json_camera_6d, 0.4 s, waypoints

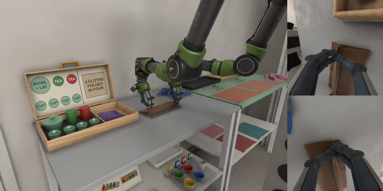R 209 25 1143, 17 98 14, 56 2 -83, 0, tips 0 -7 146, 12 5 147, -12 5 146. L 31 60 1012, 31 95 -7, -54 23 81, 0, tips 0 3 142, 12 -4 145, -12 -5 145. Base. Camera 1290, -1 -95 -32
{"right": {"position": [0.209, 0.025, 1.143], "rotation": [0.809, -0.215, 0.547, 0.564, 0.020, -0.826], "gripper": 0.000, "thumb": [0.000, -0.007, 0.146], "index": [0.012, 0.005, 0.147], "middle": [-0.012, 0.005, 0.146]}, "left": {"position": [0.031, 0.060, 1.012], "rotation": [-0.787, 0.209, -0.580, -0.536, 0.234, 0.811], "gripper": 0.000, "thumb": [0.000, 0.003, 0.142], "index": [0.012, -0.004, 0.145], "middle": [-0.012, -0.005, 0.145]}, "base": [0.000, 0.000, 0.000]}

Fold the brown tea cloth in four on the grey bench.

{"right": {"position": [0.213, 0.031, 1.139], "rotation": [0.809, -0.215, 0.547, 0.564, 0.020, -0.826], "gripper": 0.000, "thumb": [0.000, 0.017, 0.132], "index": [0.012, -0.013, 0.137], "middle": [-0.012, -0.013, 0.137]}, "left": {"position": [0.038, 0.076, 1.007], "rotation": [-0.787, 0.209, -0.580, -0.530, 0.251, 0.810], "gripper": 0.000, "thumb": [0.000, -0.010, 0.134], "index": [0.012, 0.008, 0.139], "middle": [-0.012, 0.008, 0.139]}, "base": [0.000, 0.000, 0.000]}
